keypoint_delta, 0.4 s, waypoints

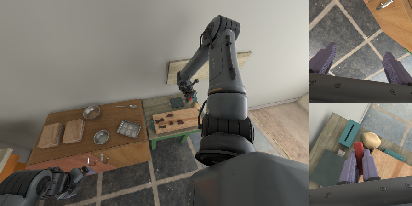R 303 676 583, 47 83 30, 73 -16 -67, 15. L -348 652 19, -1 100 6, 60 -4 80, 94. Base. Head -72 53. Camera 829, 0 80 61, 100 0 0

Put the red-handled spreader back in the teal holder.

R544495591520505454481516462 L501500500 B500500500 E500500
